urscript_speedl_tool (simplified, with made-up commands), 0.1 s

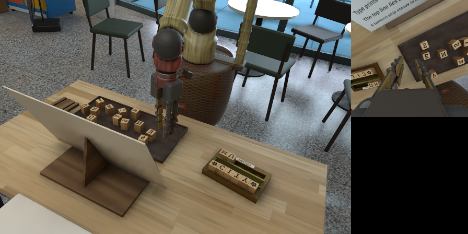R 6 562 718, 1 100 0, -66 1 75, 37. Base. Camera 668, 4 59 81, 100 -7 0

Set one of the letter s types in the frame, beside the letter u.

speedl(in_tool([0.078, 0.174, 0.043, -0.05, -0.02, -1.06]), a=5)
rq_move(183)
set_base([0.000, 0.000, 0.00])
